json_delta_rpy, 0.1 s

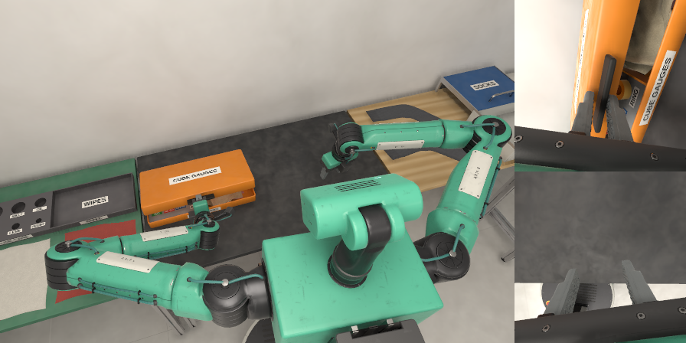R 486 -149 211, 16 5 -99, 29 -96 -1, 55. L 508 320 120, 90 11 -43, -43 -5 -90, 17. Base. Camera -170 224 1142, 60 -10 -79, -17 -98 0

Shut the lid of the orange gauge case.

{"left": {"position": {"x": -2.4, "y": -0.1, "z": -7.3}, "rotation": {"roll": 0.4, "pitch": -1.7, "yaw": 0.2}}}
